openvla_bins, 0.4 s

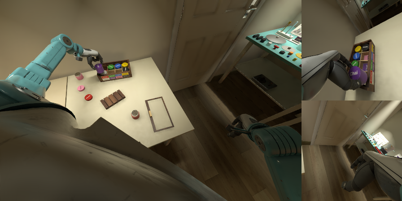R 371 128 485, 0 53 85, 61 -67 42, 33, tips 16 14 124, 15 79 125, 6 44 74. L -358 -237 725, 0 54 84, -56 70 -45, 28, tips 16 -17 124, 15 -75 126, 7 -45 63. Base. Head 31 57. Camera 620, 0 -54 -84

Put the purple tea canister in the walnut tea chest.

128 128 128 128 128 128 87 128 128 128 128 128 128 128 128 128 128 128 128 128 128 128 34 128 128 128 128 128 128 128 128 128 117 137 120 128 128
